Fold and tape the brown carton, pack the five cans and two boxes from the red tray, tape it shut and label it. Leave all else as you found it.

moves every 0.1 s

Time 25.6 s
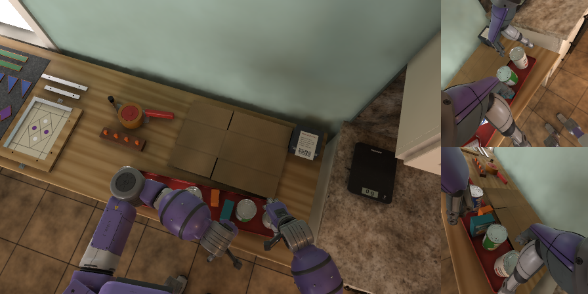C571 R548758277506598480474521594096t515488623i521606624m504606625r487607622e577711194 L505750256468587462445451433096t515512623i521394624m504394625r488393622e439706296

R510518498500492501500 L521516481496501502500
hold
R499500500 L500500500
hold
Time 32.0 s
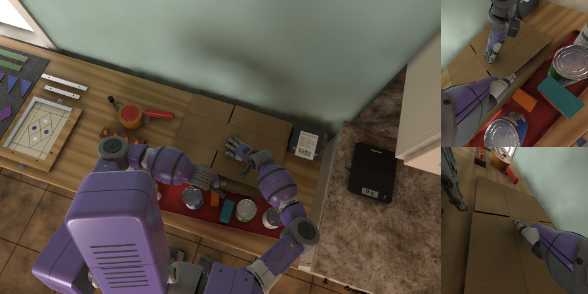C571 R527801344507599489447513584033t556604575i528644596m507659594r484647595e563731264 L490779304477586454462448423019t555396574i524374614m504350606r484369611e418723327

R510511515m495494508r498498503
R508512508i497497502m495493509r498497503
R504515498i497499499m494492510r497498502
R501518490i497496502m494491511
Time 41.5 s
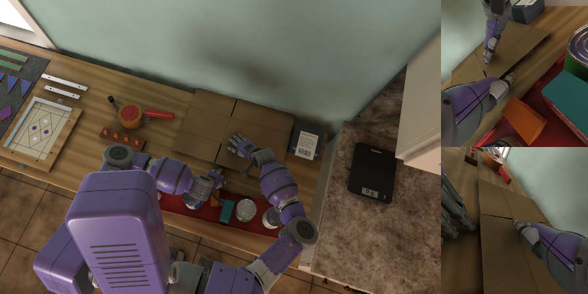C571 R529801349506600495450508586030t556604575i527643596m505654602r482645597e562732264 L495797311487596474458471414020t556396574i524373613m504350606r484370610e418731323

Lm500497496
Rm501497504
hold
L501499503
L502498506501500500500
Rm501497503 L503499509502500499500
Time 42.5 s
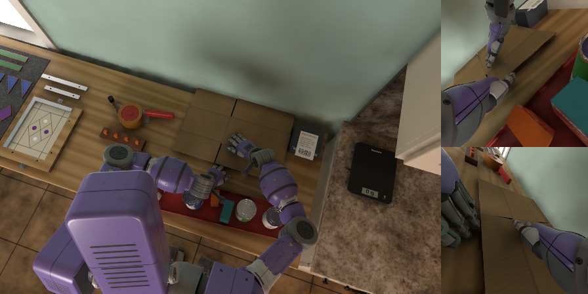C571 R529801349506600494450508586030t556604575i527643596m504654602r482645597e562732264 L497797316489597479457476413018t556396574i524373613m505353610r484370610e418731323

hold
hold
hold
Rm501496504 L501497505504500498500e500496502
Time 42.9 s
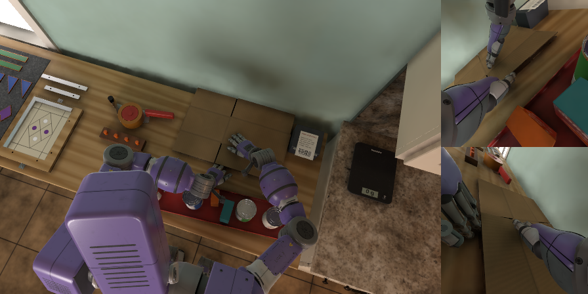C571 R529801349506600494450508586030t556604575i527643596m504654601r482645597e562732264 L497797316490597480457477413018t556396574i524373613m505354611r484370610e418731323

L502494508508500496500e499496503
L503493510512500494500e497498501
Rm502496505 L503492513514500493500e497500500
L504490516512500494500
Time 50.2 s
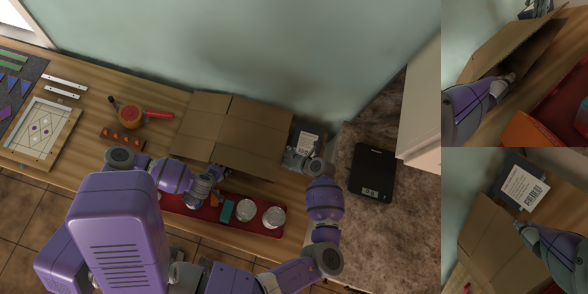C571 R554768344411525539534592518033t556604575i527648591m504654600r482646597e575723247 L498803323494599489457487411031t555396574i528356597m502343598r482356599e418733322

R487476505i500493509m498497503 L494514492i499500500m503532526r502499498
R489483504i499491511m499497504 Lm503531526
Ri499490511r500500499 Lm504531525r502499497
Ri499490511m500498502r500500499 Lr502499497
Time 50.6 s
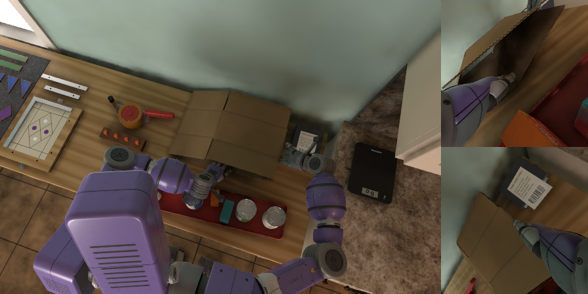C571 R552761345411525539534592518031t556604575i527646594m503653603r483645598e576721247 L498803323494599489457487411031t555396574i527356597m503344598r482356599e418733322

Lr502498496
Ri499492509m501501499 Lr501497494
Rm501502498r499503496 Lm504531526r501496493
Rm501502498 Lr501496492
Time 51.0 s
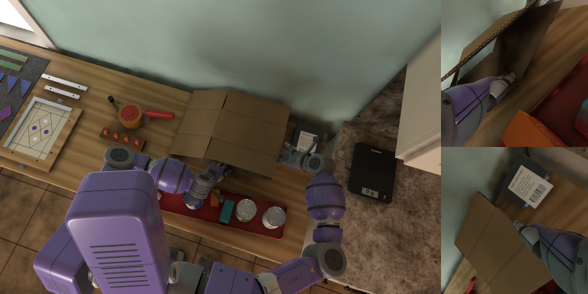C571 R551761345411524538533593519028t556604575i527641600m503653603r483643601e576721247 L497803323494599489457487411031t555396574i527356597m503343598r483355598e418733322

Ri499494505 Lr500496492
R496496502i499496503 Lm504532526r499497494
R491483504i499496504 Lr499502503
R484468506500498502500i500499501 Lr499505508
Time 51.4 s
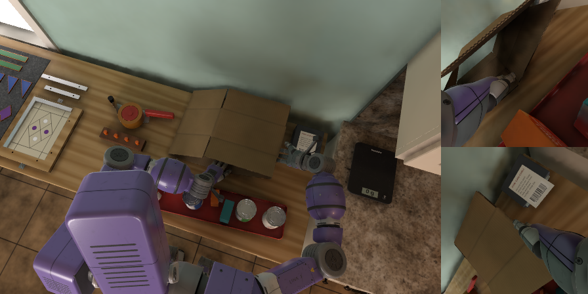C571 R550759346411523538532593519028t556604575i526640601m504653602r482643600e576720247 L497803323494599489457487411031t555396574i527356596m503343597r483351591e417733322

R476463509i500499501e502486508 Lr500504506
R470465511i500499501 Lm505532526
R466471512i501499501
R463475513i501499501
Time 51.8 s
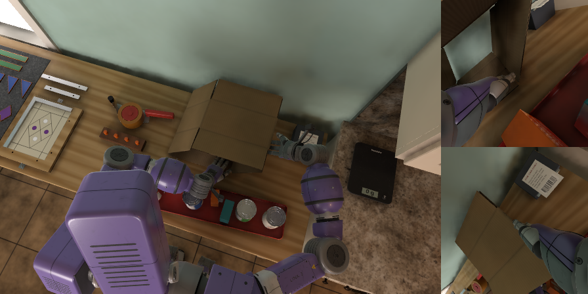C571 R538745349410522537531593519029t556604575i526641599m504653602r482643600e576716251 L497803323494599489457487411031t555396574i527356596m504343598r483355597e417734322

R460480514i501500500 Lr500501501
R458485514 Lr500500501
R456489515i501500501r500503496 Lr500501501
R457493515i501499501
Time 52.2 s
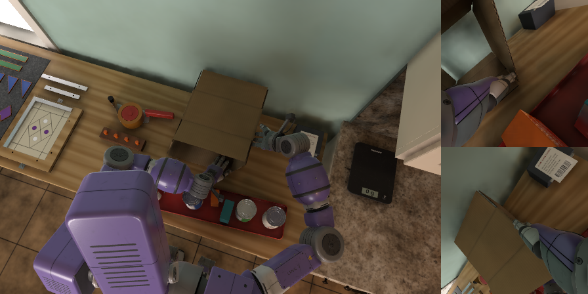C571 R522738355410523537531593519030t556604575i527643597m504653602r482643600e573714259 L497803323494599489457487411031t555396574i527356596m504343598r483355597e417734322

R456496515r500501498 Lt499500500r499500500
R455500516i500495505r500501498e484499524 Lr499500501
R457504515i500501498r500502497 Lt502500500
R459507514 Lr499500500
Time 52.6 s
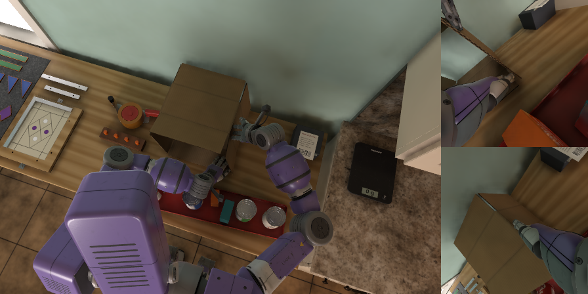C571 R503737361410523537531593519027t556604575i527638603m504654602r483643600e566714269 L497803323494599489457487411030t551395574i527356596m505343598r482354597e417733322

R464510512i500504494r500502496 Lt504501500
R470510511i500504495r499501496 Lt505502500r500501501
R483507507r499501496 Lt507502500r499500500
R494503503m501498502r499498499 Lt508503500r500501501
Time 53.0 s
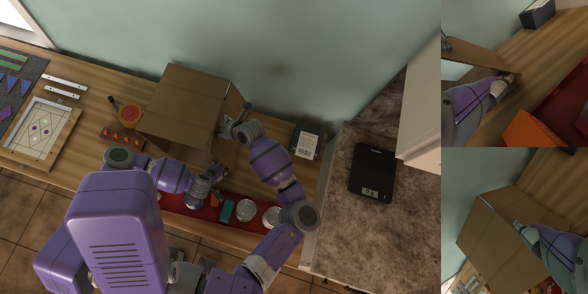C571 R491740365410523537531593519029t556604575i526640601m504655599r483645596e560716276 L497803323494599489457487411030t551395575i527356596m505343598r483355598e417733322

Rm501497504r499500499 Lt509503499r499500499
Rr500499503 Lt506502499r499501500
Rm501496504 Lt508502498m502532526r499500499
Rm501497503 Lr499500498
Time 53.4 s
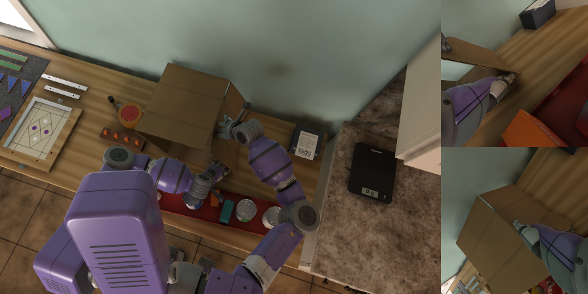C571 R491741365410523537531593519029t556604575i526640601m504654601r482645597e560716276 L497803323494599489457487410031t553396575i527356596m505343598r483356598e417733322

Rm501497503 Lt509502498r499500498
Rm500497503r501500500 Lr499500498
Lr499499497
Rm500497503 Lt508503499m501532526r499498495
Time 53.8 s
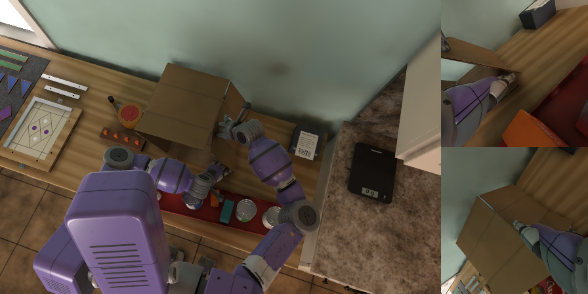C571 R491741365410523537531593519028t556604575i526640601m505653602r483644598e560716276 L497803323494599489457487410031t555396574i527356596m505343598r483355598e417733322

Rm500497504 Lt507502499r499497494
Rm500498503r499500500 Lt507502499r499497494
Rm500497503 Lm501532526r500500501
Rm500498502 Lt507502499r500501503
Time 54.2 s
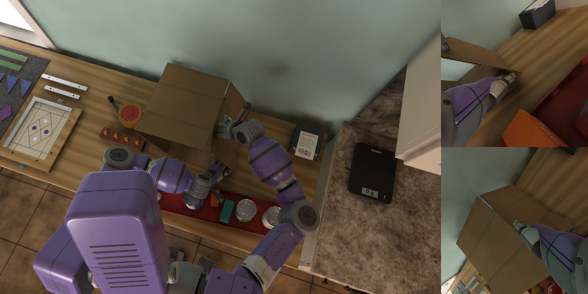C571 R491740365410523537531593519028t556604575i526640601m505653603r482644598e560716276 L497803323494599489457487411031t556396574i527356596m505343598r482352592e417733322

Lr501503504
Lr501502503
hold
hold
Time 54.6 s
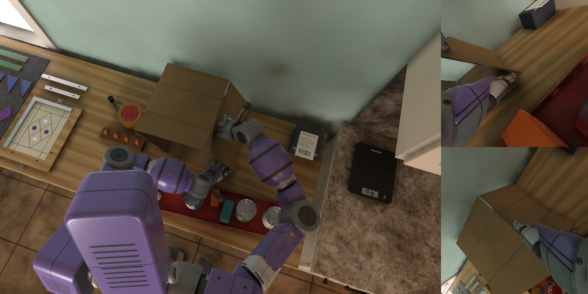C571 R491740365410523537531593519028t556604575i526640601m505653602r482645597e560716276 L497803323494599489457487411032t556397575i526356596m505343598r482354597e417733322

Lt506502498
Rm499499502 Lt505501498r500500499
Lm501532526
Lr500501500
R500501501500500500500m500497503 Lr500501501
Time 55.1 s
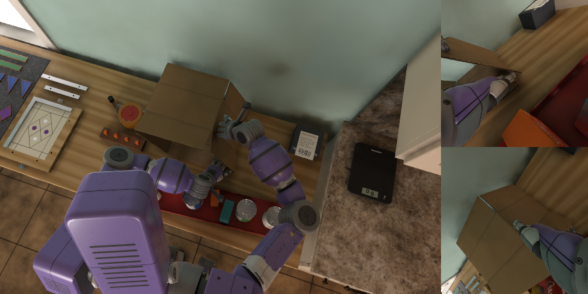C571 R491740365410523537531593519028t556604575i526640601m504653603r482645597e560716276 L497803323494599489457487411032t556396574i526356596m505343597r482355596e417733322

Ri500503496m500496504
Rm500497502 Li501500500
Rm499500500 Lt504501499m501532526
Rm500500499 Lr500501502
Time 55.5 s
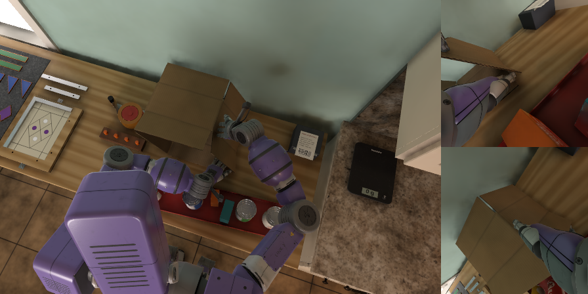C571 R491741365410523537532593519028t556604575i526641601m504652603r482645597e560716276 L497803323494599489457487411032t556396574i527356596m504343597r482355597e417733322

Rm500500499 Li500501500
Li500501501
Rm500500501
Rm500501500 Lr500501501
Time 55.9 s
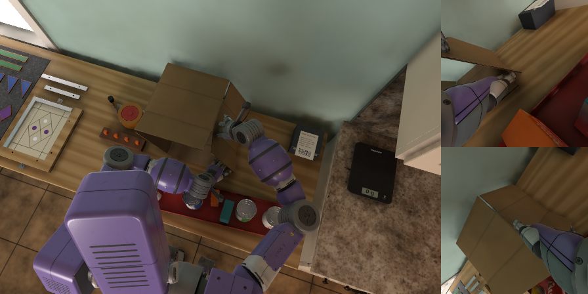C571 R491740365410523537532593519028t556604575i526641601m504653601r482645597e560716276 L497803323494599489457487411031t556396574i527356596m504343598r482355597e417733322

Rm500500501
Rm500499501
Lt504501499
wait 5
Lt504501499
Lr501501501
hold
Li499501501
hold
hold
Lm502531526
hold
hold
hold
Lm502532526
Lt503501499i500501500
hold
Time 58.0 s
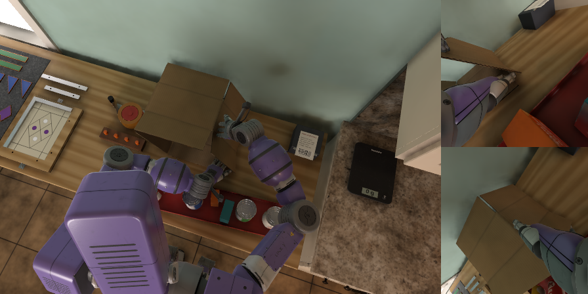C571 R491740365410523537532593519028t556604575i526641601m504653602r482645597e560716276 L497803323494599489457487411031t556396574i526357597m504343598r482355597e417733322

Rm499500500 Li500500501
Li501499500
Li501500501
hold
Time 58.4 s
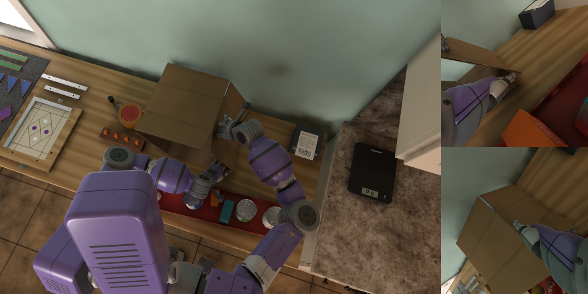C571 R491740365410523537532593519028t556604575i526641601m504653602r482645597e560716276 L497803323494599489457487411032t556396574i527356597m504343598r482355597e417733322

Lt504501499
Rm501500500
hold
Lt502500499i500501500
Li500500499r500501502
Li500501500
Lt501500499i500500499
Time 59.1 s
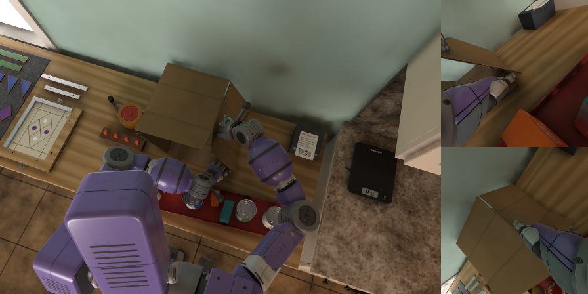C571 R491740365410523537531593519028t556604575i526641601m505653602r482645597e560716276 L497803323494599489457487411031t555396575i527357598m504343598r482355598e417733322

Rm499500500 Lt502500499i500499498r501500500
Lt501500499i500499497r501501501
Li500499497m503531526
Lt502500498i500498496r501500500
Lt501499498i501497495
Rm500500501 Lt502500498i501497494m503532526
Li501496493r500501500
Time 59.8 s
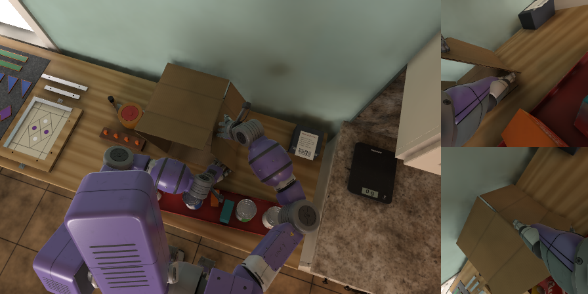C571 R491740365410523537531593519029t556604575i526641601m504654602r482645597e560716276 L497803323494599489457487411031t555396574i527356596m504343597r483355598e417733322

Lt501500499i501496493m503532526r500500499
Lt501499499r500501500
Lt500499499i500499499r500500498
Lr500500497
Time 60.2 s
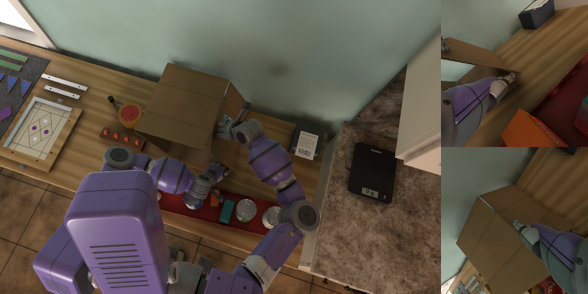C571 R491740365410523537532593519028t556604575i526641601m504654602r482645597e560716276 L497803323494599489457487411032t554395574i527354594m504343598r482355598e417733322

Rm500500499 Lt502500498r500499496
Li500501500r500498495
Rm500501498 Lt502500499i500501501m503531526r500500499
Rm500500499 Lt503501499i500502502r500499501
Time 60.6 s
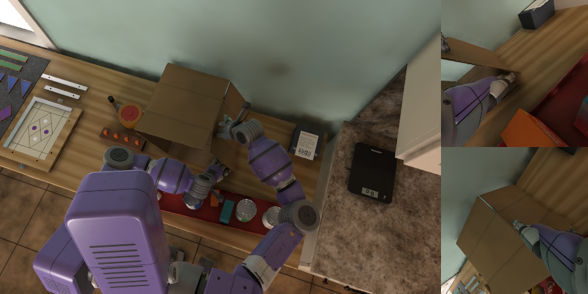C571 R491740365410523537531593519029t556604575i526641601m504654601r482645597e560716276 L497803323494599489457487411031t554395574i527355595m504343597r482354594e417733322

hold
Rm500499501 Lt502500499r500501503
Rm500501500
Lt502500499
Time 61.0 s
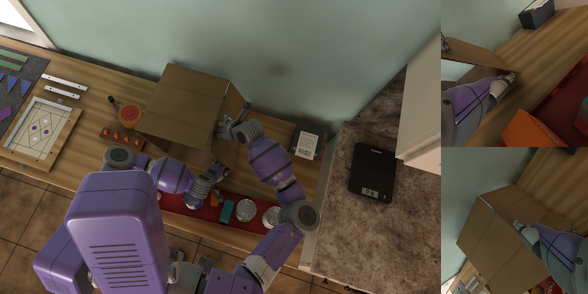C571 R491740365410523537531593519029t556604575i526641600m504655601r482645597e560716276 L497803323494599489457487411031t553395574i527356596m504343597r482354596e417733322

Rm500499501r501500500 Lr500499499
Lt502501499
Lt500500499
Rm500498502
hold
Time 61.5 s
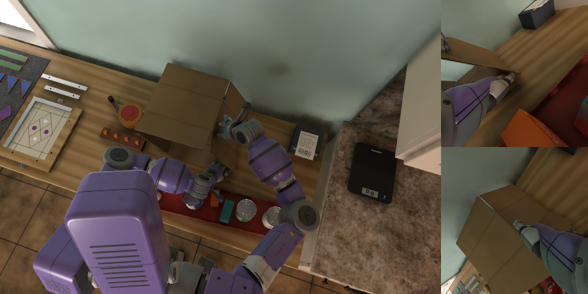C571 R491741365410523537531593519029t556604575i526641600m504654601r483645597e560716276 L497803323494599489457487411031t553396574i527356596m504343597r482353595e417733322

Rm500498503 Lt500499500
Rm500498503 Lt499499500
Lt498499499
Rm500498502r499500500
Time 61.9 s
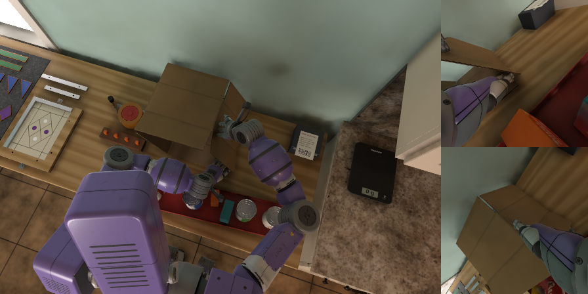C571 R491741365410523537532593519028t556604575i526641600m504653602r483645597e560716276 L497803323494599489457487411030t551395574i527356596m504343597r482353595e417733322

Lt501500499
Lt501500499
hold
Lm504531526
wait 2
Lt503500500
Lt502500500
Rm500499501 Lt501500500
Lt502501499
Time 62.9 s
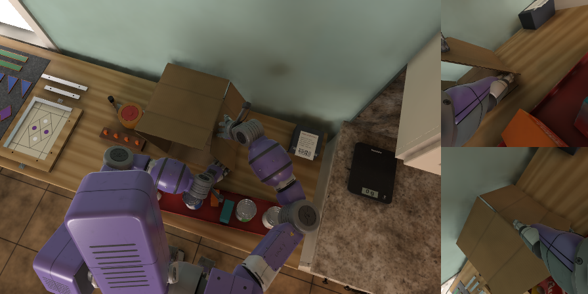C571 R491741365410523537532593519028t556604575i526641600m504653602r482645597e560716276 L497803323494599489457487411030t550394574i527356596m504343597r482353595e417733322

R503500499
R519494494 Lt502500499
R537489489 Lt503500500
R548491485m500501500e523494475 Lt502500500i499501501
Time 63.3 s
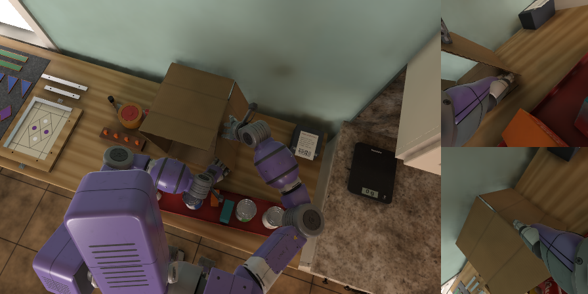C571 R498738363410523537532593519028t556604575i526641600m504652603r482645597e564715272 L497803323494599489457487411030t550395574i527356596m505343597r482353595e417733322

R551496484e523495472 Lt501500499
R549505485e519499473
R547512486e515503474 Lt501500500
R546520486e512506475 Lt503501501
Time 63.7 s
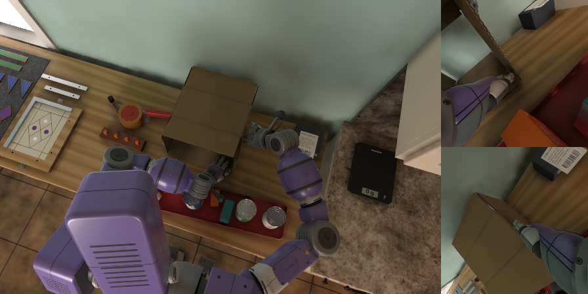C571 R519739356410523537531593519028t556604575i526641600m505654602r482645597e572715260 L497803323494599489457487411030t552395573i527356596m504343597r482353595e417734322

R541522488e509506479 Lt504501501
R526516492m500500499 Lm503531526
R509506498
R501501501m500500499 Lt501501500
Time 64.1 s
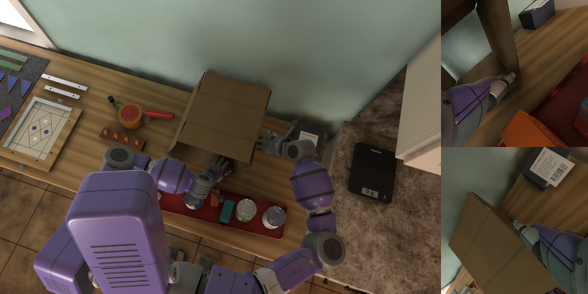C571 R530745352410522537531593520028t556604575i526641600m505652605r482645597e574716254 L497803323494599489457487411031t556396574i526356596m504343597r482353595e417734322

Rm500499500 Lt501500500i500501501
Rm500499500 Lt499500500
Rm500504495 Lt499500500m504531526
Li500501502
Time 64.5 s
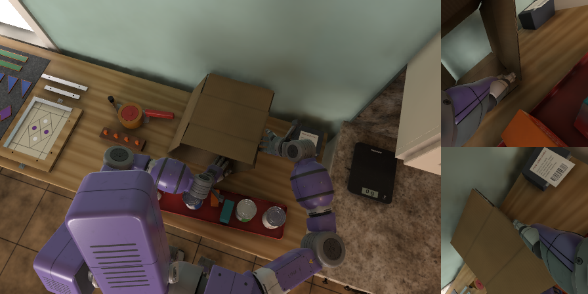C571 R530745352410523537531593519026t556604575i526641600m505648608r482645597e574716254 L497803323494599489457487411031t555396574i526357597m504343597r482353595e417734322

R501501501
Lt501500500
Rm500499500 Li501500500
R500501501 Li501501501
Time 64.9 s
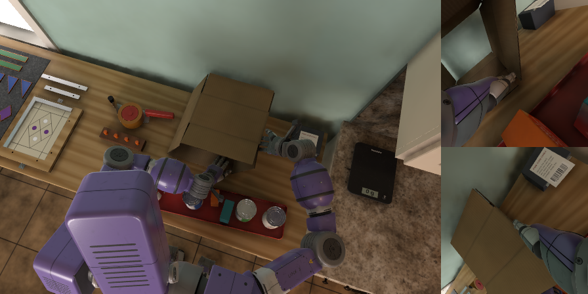C571 R530745352410523537531593519027t556604575i526641600m505650606r482645597e574716254 L497803323494599489457487411031t556396574i527356597m504343597r482353595e417734322

Rm500503496
R503501500 L499514492i500501501
R509501498 L505514490i501500500e512500499
R514501496 L510514489i501500500m505531526
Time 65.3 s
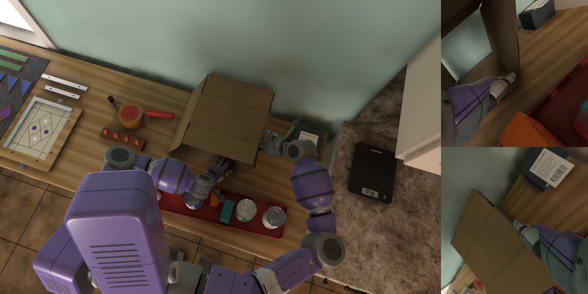C571 R531745352410523537531593520027t556604575i526641600m505650607r482645597e575716254 L498803323494599489458487410031t556396574i526357597m501343598r482353595e419733322

R516501496m500504495 L513514489
R516501496 L514514489m510531526
R516501497 L515514489m514531525r500501501
R513501498m500499500 L511514490m515531525
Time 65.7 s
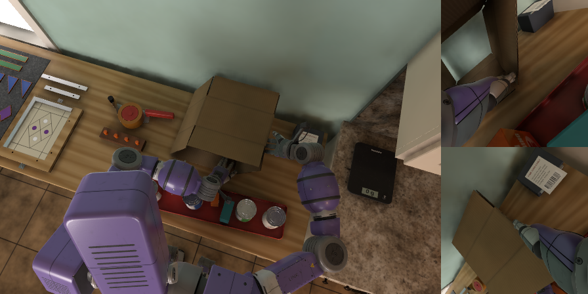C571 R537745350410523537531593519027t556604575i526641600m505650606r482645597e576716251 L504803321494599490459488409030t556396574i527356597m493345599r482354596e425734321

Rm500503496 L505514491i499500500m517530525
L501514491m518529524
R501501501 Lm520529523
Lm521529523r501500500
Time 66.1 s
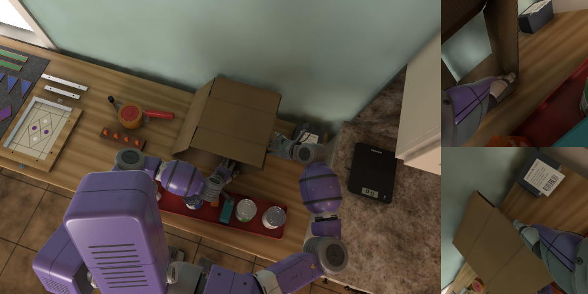C571 R538745349410523537531593519027t556604575i526641600m505650606r482645597e576716251 L506803321494599490460488409030t556396574i526357597m493346600r481354597e427734321

Lm522529523
Lm523529523
R502501502m500499500 Lm521530523r500501501
R503501502m500503496 Lm521530523
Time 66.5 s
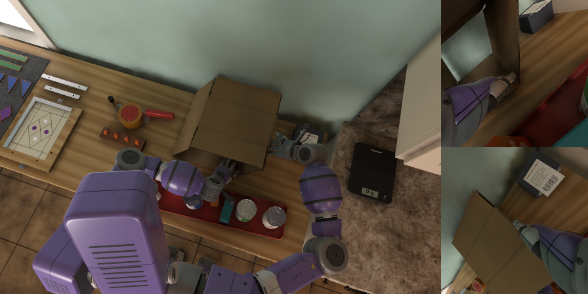C571 R539745349410523537531593519027t556604575i526641600m505649607r482645597e576716251 L506803321494599490460488409030t556396574i526357597m498346600r482355597e427734321

Lm521530523
Lm521530522
Lm521530522
R499500502 Lm521530522
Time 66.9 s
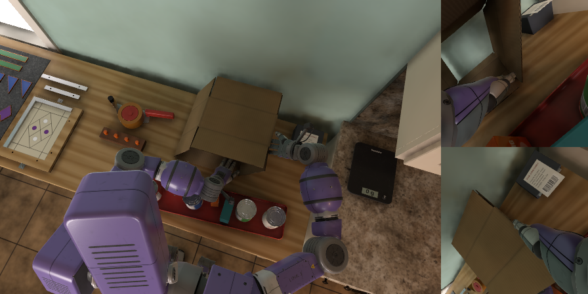C571 R539745349410523537531593519027t556604575i526641600m505650606r482645597e576716251 L506803321494599490460488409030t556396574i526357597m507346601r482356598e427734321

R486491506500499500500 L499515492
R471482511i501503496
R461481514i501503496
R458486515i501503495 Lm514530522
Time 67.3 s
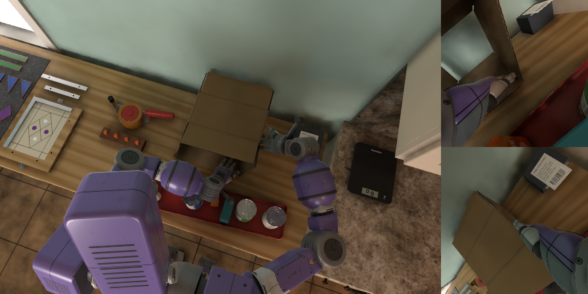C571 R528739353410523536531593520027t556604575i527642600m504651606r482645597e574715256 L506803321495599490460488409030t556396574i526357597m509346600r482356598e427734321

R458492515i500501498m500503496e489497521
R456496515500499501500i500500499m500503496e488498523 Lm513529522
R455502515m500503496e485501524 Lm512529522
R456508515i500500499m500502496e483505524
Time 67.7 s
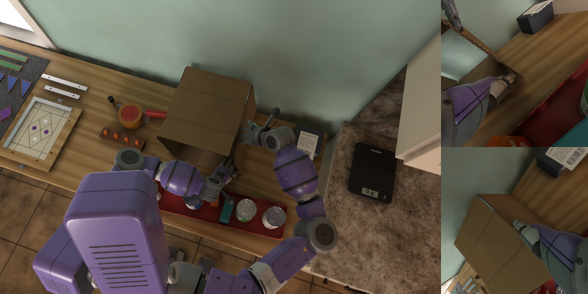C571 R510737358409523535531593520027t556604575i526640602m505652603r482645597e569714265 L506803321495599490460489409029t554395574i526357597m509345600r482356598e426734321

R458510515i500504495m500502496e481505522 Lm511529523
R459517514m500501496e480508521 Lt503501500
R463519514 Lt505502500m510529523
R470521511
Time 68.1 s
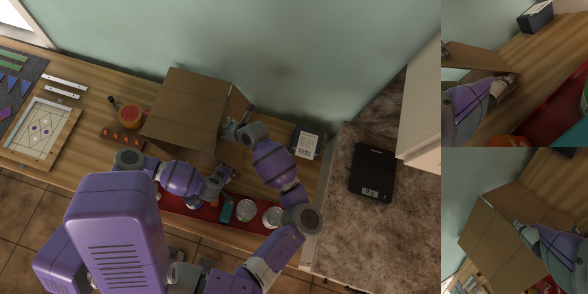C571 R492743364409523535531593520029t556604575i526641601m504655599r482645596e561717275 L506803321495599489460488409029t552395575i526357597m509345600r482355598e426734320

R475519509 Lt507502499m509529523
R479519508m501499501r500499502 Lt506501499m508530523
R484519506m501498502r500498503
Rr499496505 Lt508502498m507530524
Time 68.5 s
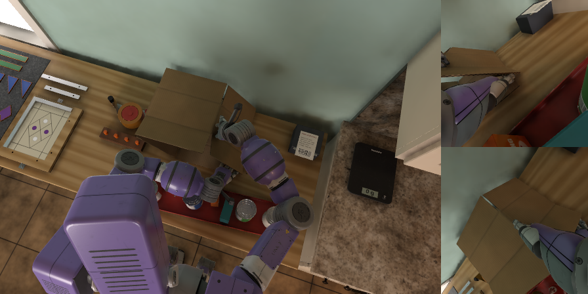C571 R486746366412529537537591519031t556604575i526641600m506658593r485649592e556717279 L506803321495599489460488409030t553396576i526357597m507344599r482355598e427734320

Rm499496506r497494508 Lt507501498m507531525
Rm498495508r496493508 Lt505501498m507532525
Rm498494509r496492510 Lt507502498m507532525r501500500
R491512502m497494510r495491510 Lt507502498m507532525
